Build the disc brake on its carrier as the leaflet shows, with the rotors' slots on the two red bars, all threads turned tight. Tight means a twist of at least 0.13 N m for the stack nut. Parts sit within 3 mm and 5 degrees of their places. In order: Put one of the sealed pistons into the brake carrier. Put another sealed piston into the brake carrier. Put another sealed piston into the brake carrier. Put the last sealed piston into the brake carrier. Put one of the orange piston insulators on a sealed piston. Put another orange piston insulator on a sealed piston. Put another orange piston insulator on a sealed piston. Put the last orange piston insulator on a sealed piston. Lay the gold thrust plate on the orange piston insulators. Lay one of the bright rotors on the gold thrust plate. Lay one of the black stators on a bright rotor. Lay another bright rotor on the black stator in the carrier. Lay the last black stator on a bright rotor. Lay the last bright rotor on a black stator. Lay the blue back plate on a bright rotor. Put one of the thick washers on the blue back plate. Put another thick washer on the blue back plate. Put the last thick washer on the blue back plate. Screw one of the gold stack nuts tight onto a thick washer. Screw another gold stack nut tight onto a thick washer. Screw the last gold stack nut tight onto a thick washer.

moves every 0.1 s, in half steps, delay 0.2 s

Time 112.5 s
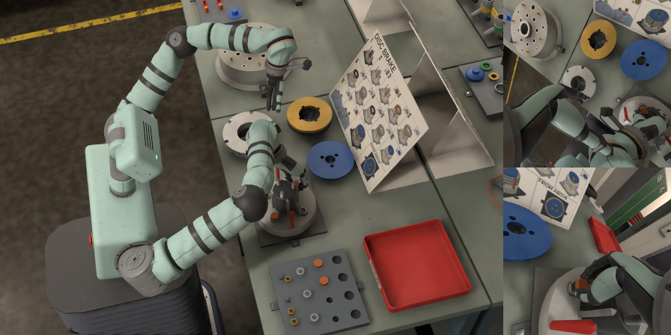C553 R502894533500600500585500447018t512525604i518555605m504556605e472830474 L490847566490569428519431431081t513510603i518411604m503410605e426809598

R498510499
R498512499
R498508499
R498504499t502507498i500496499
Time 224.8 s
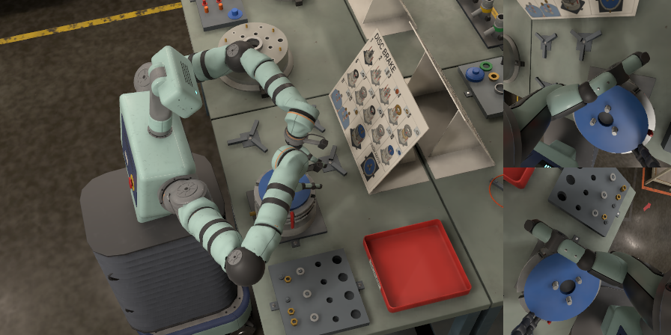C553 R494872513495571570475567431080t601503542i519601599m504602601e469832434 L498871527465571439492433426081t601496542i519397597m503395601e466824596

R490482481 L498478527
R490472475503502500500m501492502 L500468534m501509503
R493466478i500496501m501496500 L496462547494496500500i500503501m500504501
R495464485 L492460562492490501500m500502501
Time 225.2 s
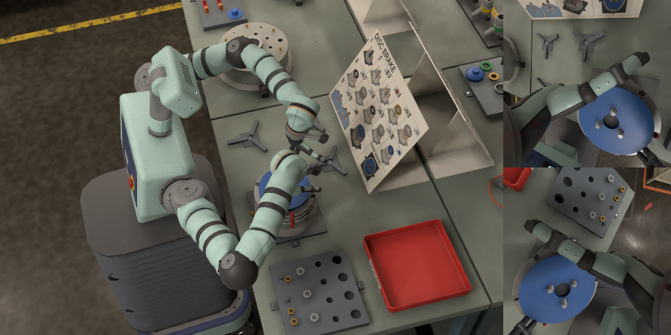C553 R493870509496570572475569432072t601503542i519589604m504588605e465832431 L498870531464570438493432427075t601496542i519408603m504410606e466823601

R495468493 L484464582489484501500
R496474499 L476472598487480499500
R496482502 L472482608484478500500
L470488614483476501500
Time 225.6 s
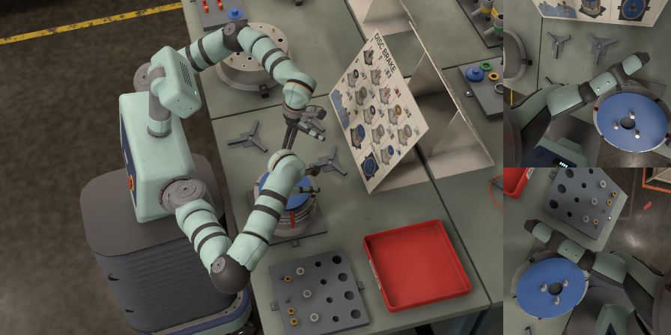C553 R492863505496569572475569433068t601503542i519585605m505584605e461832430 L497862544469566431498427431071t601496542i519411604m504414608e464820617

L468488616483476501500
R497498500 L468488616484476500500e426516613
L470490614484476500500e415520604
L470492614483476501500e410524591
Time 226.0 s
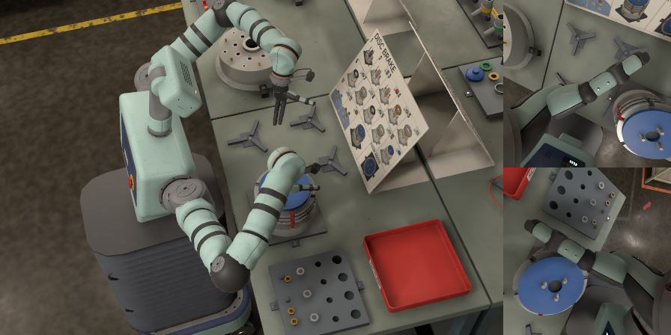C553 R492861505496569572475569433068t601503542i519585605m505584605e461832430 L492859568484556419509419442071t601496542i519411604m504415608e453823646

L473492604486478501500e418522569
L478492587489482501500e428514549
L483494559492488501500
L490494536494492500500
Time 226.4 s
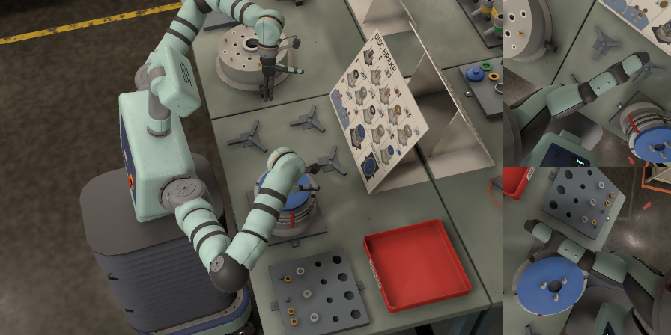C553 R492862505496569572475569433068t601503542i519585605m505584605e461832430 L487857592500546411518412455071t601496542i519411604m504415608e434827666

L494496516
hold
hold
hold
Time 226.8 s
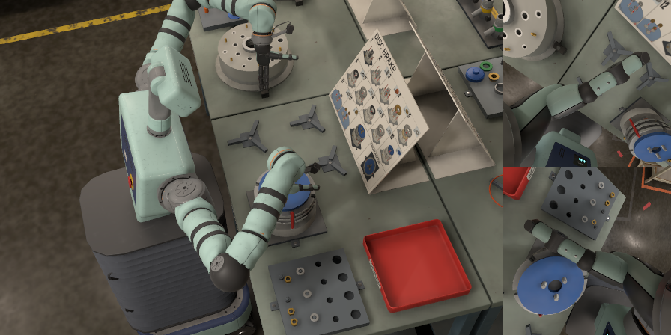C553 R492862505496569572475569432068t601503542i519585605m505584605e461832430 L485856601506541409521410461071t601496542i519411604m504415608e425829671

hold
B499500500
B492496497
B478489491
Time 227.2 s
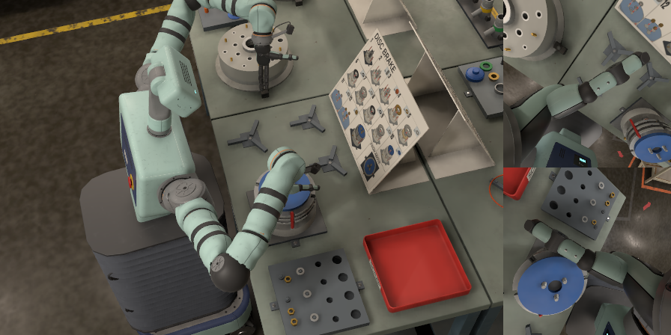C553 R492862505496569572475569432068t601503542i519585605m505584605e461832430 L485856601506541409521411461071t601496542i519411604m504415608e425829671

B465483486
B458479483
B457478482
B464482485
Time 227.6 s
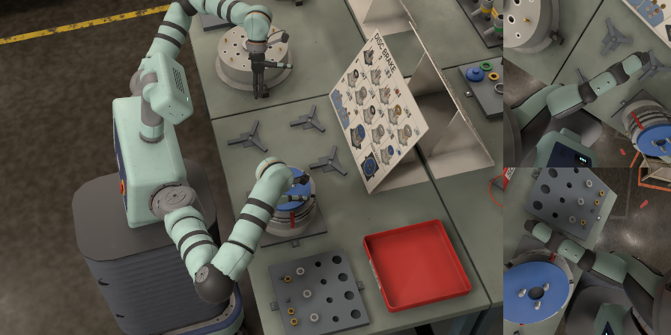C553 R482862495498569572472569433068t601503542i519585605m505584605e451832421 L478857591503541409520410460071t601496542i519411604m504415608e421829664

L511504509 B476488490
B490495496
hold
hold
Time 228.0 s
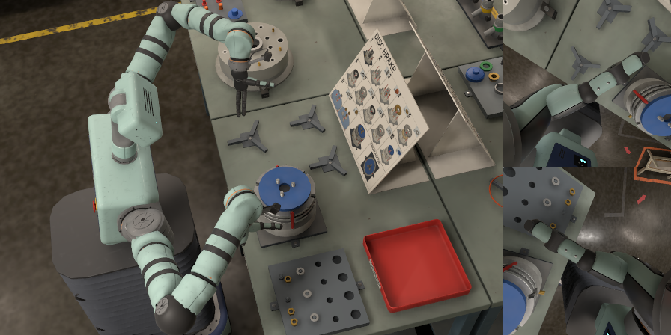C553 R467861478502569573470570435068t601503542i519585605m505584605e434831408 L467856575500542409518411459071t601496542i519411604m504415608e414829650

hold
hold
hold
hold
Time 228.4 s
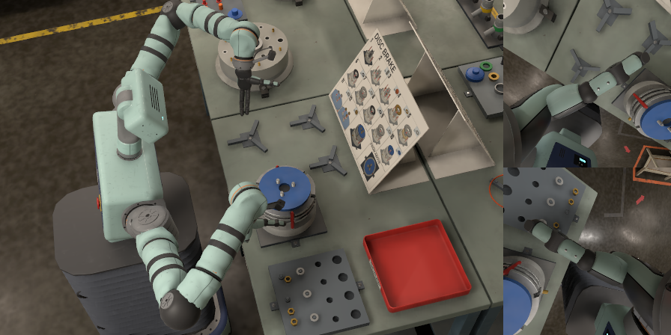C553 R469862481501569572470569434068t601503542i519585605m505584605e433832407 L469857577500541409519411459071t601496542i519411604m504415608e414829650

hold
hold
hold
hold
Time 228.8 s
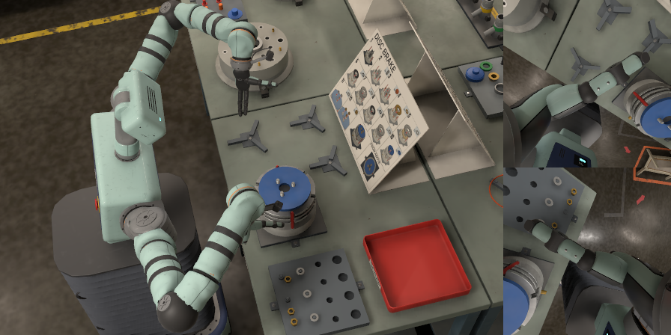C553 R469862480501569572470569434068t601503542i519585605m505584605e433832407 L468856576500541409519411459071t601496542i519411604m504415608e414829650

Rt494495513i499500500m499493500
Rt477487536i497502500m499477494
Rt453484549i495503499m499460476
Rt430490545i495503499m500463463
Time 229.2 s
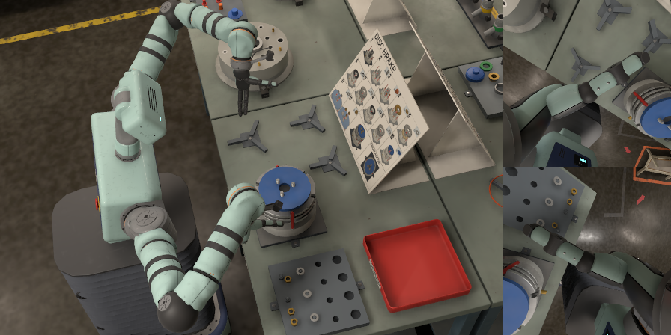C553 R469862480501569572470569434069t598500550i518585605m505579605e433832407 L468856576500542409518411459071t601496542i519411604m504415608e414829650

Rt434499527m501478469
Rm501493484
Rm501498494
Rm500499495
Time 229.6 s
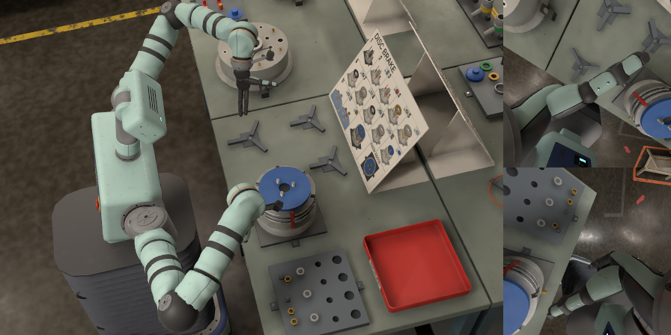C553 R469862480501569572470569434063t524487602i513587604m505538569e433832407 L468856576500541409519411459071t601496542i519411604m504415608e414829650

R498498499t498504501i500497501m500500496
R507504492497494497500t499508501i500492498
R516512482491488495500t499511498i500488493
R529524467484480491500t500513491i500488488
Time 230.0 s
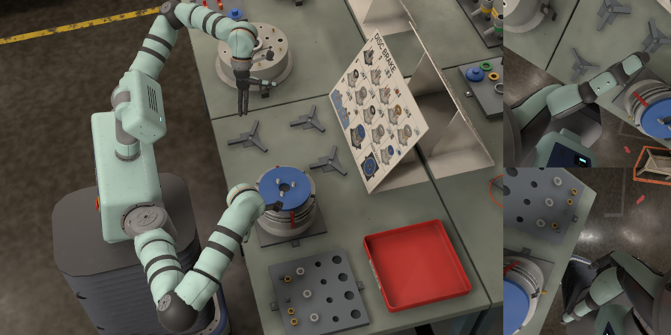C553 R469862480501569572471569434057t513491604i513586605m505537563e433832407 L468856576500541409519411459071t601496542i519411604m504415608e414829650

R544534453478470486500t500512487i500490488
R557544441470462482500t500510489i501490493
R565552432465456480500t500511493i501491497
R569556427463452478500i500497499
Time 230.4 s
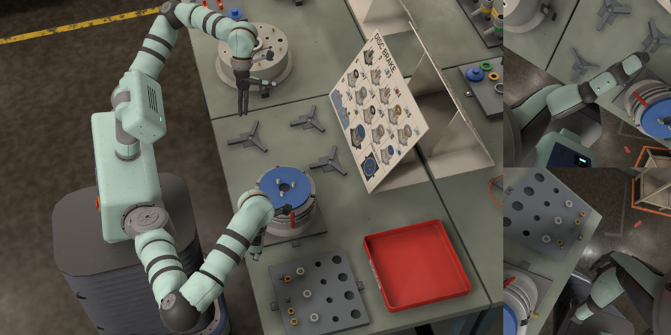C553 R477869471494578562489561421033t513507595i513569593m505537563e434832407 L468856576500541409519411459071t601496542i519411604m504415608e414829650

R569558427464452477500t500504499i500497500
R567558426464452477500t500500499i500498500
R566558425462452477500t500505499i501492498m500500498
R563558430464454477500t500502500i500499500m500500499
